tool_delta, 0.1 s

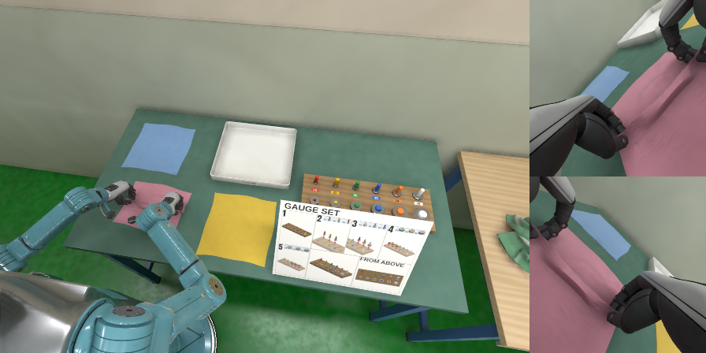R -354 979 444, 0 100 2, 17 -2 99, 1, tips 16 40 123, 21 56 125, 4 57 125. L -543 979 491, 1 100 2, -32 2 -95, 2, tips 16 -40 122, 21 -56 124, 4 -58 124. Base. Camera 1834, -2 86 52, 100 2 0

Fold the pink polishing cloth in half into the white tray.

R500500493500500500499t501506498i500496499m500498499 L500500494500500500498t500498499i500502499m500500500 B500500500
